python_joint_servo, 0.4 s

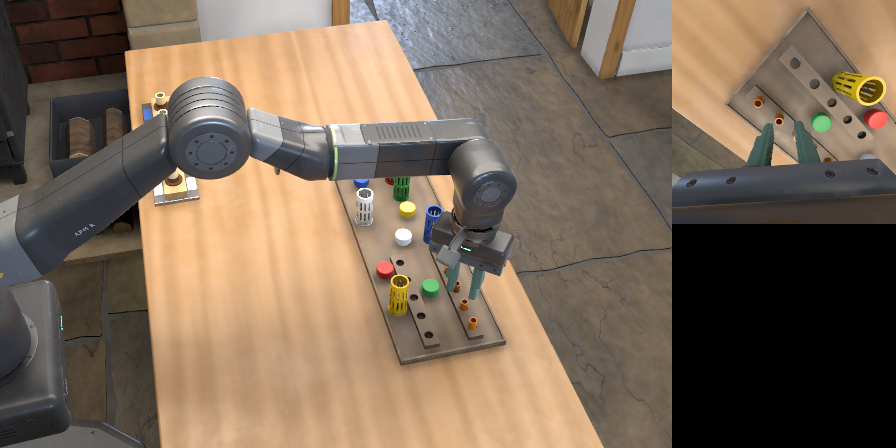R joints 6 69 26 0 85 -53, 788 -146 63, -1 0 -100, -73 69 0, 25. Torso joints 448. Base. Camera 359 -895 1040, 20 68 -71, 96 -28 0
arm.servo_j([0.109, 1.205, 0.450, -0.001, 1.490, -0.923])
arm.gripper.move(0.025)
torso.move(0.448)
base.move(0.000, 0.000, 0.000)

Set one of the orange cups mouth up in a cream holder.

arm.servo_j([0.119, 1.224, 0.425, 0.000, 1.489, -0.925])
